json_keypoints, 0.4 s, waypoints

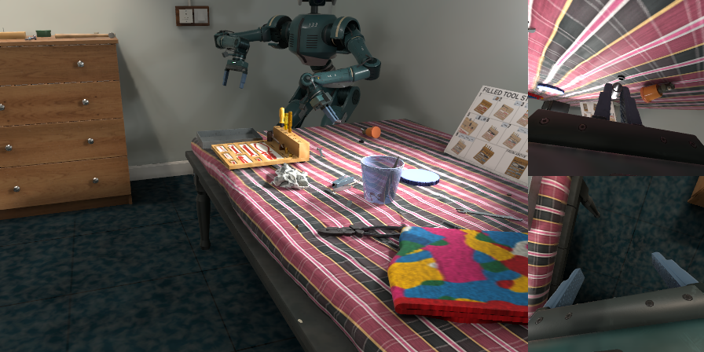R 444 -195 179, 34 -1 -94, 0 -100 0, 110. L 433 413 93, -11 67 -73, -98 -17 -1, 15. Base. Camera 2179 1524 575, -71 -62 -34, -66 75 0
{"right": {"points": [403.3, -194.1, 291.7, 443.7, -129.7, 178.3, 443.4, -259.7, 178.9]}, "left": {"points": [446.6, 332.8, 180.6, 416.3, 410.2, 92.3, 450.3, 416.2, 92.7]}, "base": [0.0, 0.0, 0.000]}

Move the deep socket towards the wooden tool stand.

{"right": {"points": [403.2, -194.3, 291.7, 443.5, -129.8, 178.4, 443.3, -259.8, 178.9]}, "left": {"points": [511.2, 181.3, 162.7, 483.4, 258.0, 74.1, 503.0, 262.7, 74.3]}, "base": [0.1, -0.1, 0.000]}
